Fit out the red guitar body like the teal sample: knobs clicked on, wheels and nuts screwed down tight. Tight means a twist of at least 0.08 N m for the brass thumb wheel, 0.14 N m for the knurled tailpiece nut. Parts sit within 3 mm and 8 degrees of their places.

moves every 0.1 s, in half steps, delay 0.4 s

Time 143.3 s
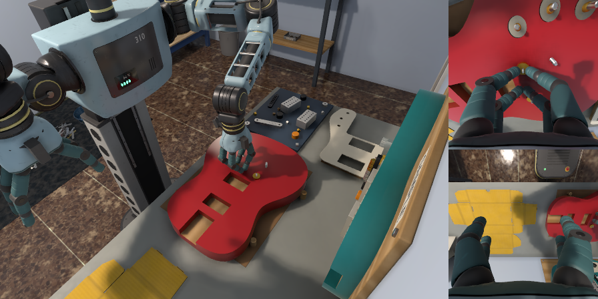C546 R423592322500600500560500580112t519434631i519566631m481566631r481434631e352561334 L498656387505600494583500556006t519510632i519488632m481493632r481507632e520580460

L481512512498644501500t500475485i500535476m500534475r500466475
L483510516499644503500t500472483i500538473m500536472r500464472
Re501498502 L484510520499642503500i500538472e500506500
L488510522499642503500
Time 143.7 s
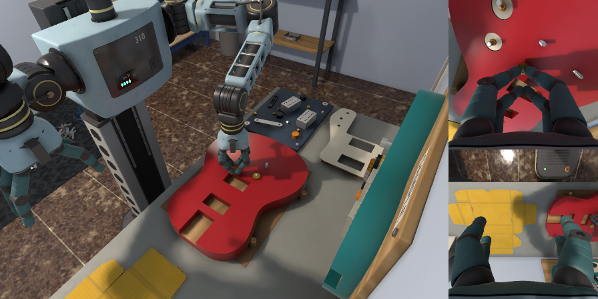C546 R423592322500600500560500580112t519434631i519566631m481566631r481434631e352561334 L495656386498600492598500478004t519509632i519489632m481494632r481506632e520582460

L493510525501642502500
L496510526501644502500
L502510525501644502500
L506510526501644502500
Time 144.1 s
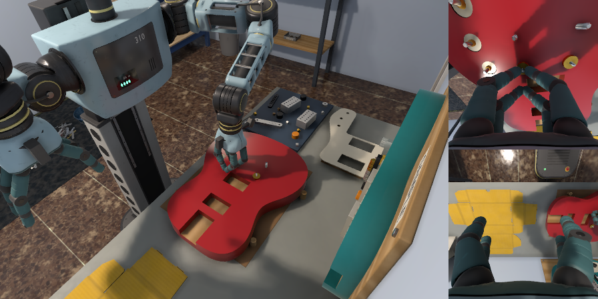C546 R423592322500600500560500580112t519434631i519566631m481566631r481434631e352561334 L492656388493600496554500416004t519509632i519489632m481495631r481505631e520582460

L510510524501642502500
L514510522501642502500
L517510519502642504500
L520510516503640503500e498498494
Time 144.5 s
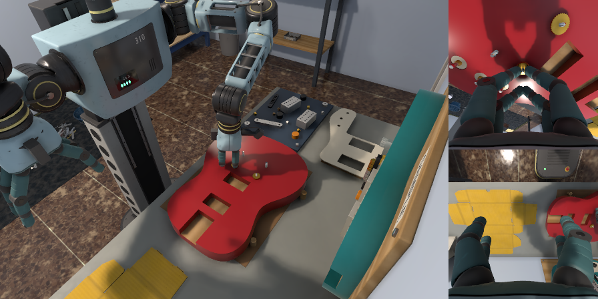C546 R423592322500600500560500580112t519434631i519566631m481566631r481434631e352561334 L491656391493600502479500402004t519509632i519489632m481495631r481505631e520583460

L520510511503622501500
L516510508503598501500
L511510506503562501500
L509510505503534501500
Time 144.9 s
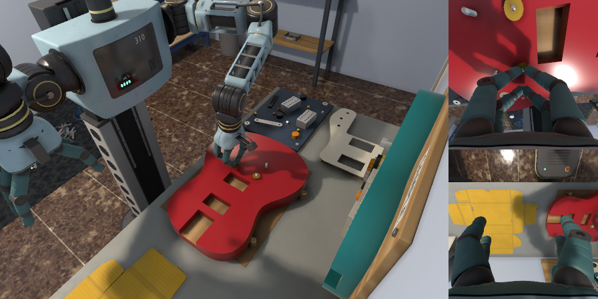C546 R423592322500600500560500580112t519434631i519566631m481566631r481434631e352561334 L493656394496600507416500445004t520509632i519489632m481495631r481505631e520583461

L504510505
hold
hold
hold
